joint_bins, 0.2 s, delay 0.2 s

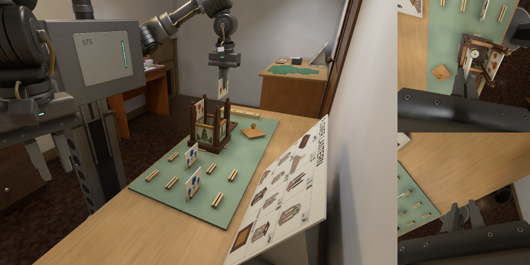R joints 131 47 -127 107 -78 24 -27, 490 -391 1086, 0 0 -100, -18 -98 0, 22. L joints 127 31 -119 113 -70 26 -98, 487 241 1085, 0 0 -100, -100 -8 0, 2. Torso joints 744. Base. Camera 866 -509 1312, -49 74 -46, 84 55 -1

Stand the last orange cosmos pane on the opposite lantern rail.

128 128 128 127 128 128 127 51 121 128 127 129 131 120 130 0 128 128 128 128
